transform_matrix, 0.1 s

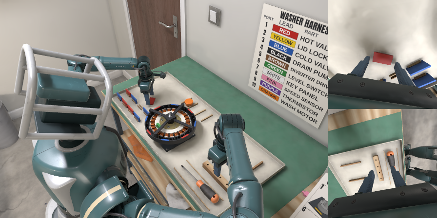R 407 -233 157, 0 1 -100, -100 -1 0, 46. L 467 375 31, 2 -3 -100, -70 -71 1, 70. Base. Camera 19 -561 878, 36 65 -67, 83 -55 -7
right matrix: 0.013 -1.000 -0.003 0.407 -1.000 -0.013 0.009 -0.233 -0.009 0.003 -1.000 0.157; gripper: 0.046
left matrix: 0.711 -0.703 0.019 0.467 -0.702 -0.711 -0.027 0.375 0.033 0.006 -0.999 0.031; gripper: 0.070
base: 0.000 0.000 0.000

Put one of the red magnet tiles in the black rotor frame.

right matrix: 0.013 -1.000 -0.003 0.407 -1.000 -0.013 0.009 -0.233 -0.009 0.003 -1.000 0.156
left matrix: 0.701 -0.703 0.119 0.467 -0.691 -0.711 -0.128 0.376 0.175 0.007 -0.985 0.034
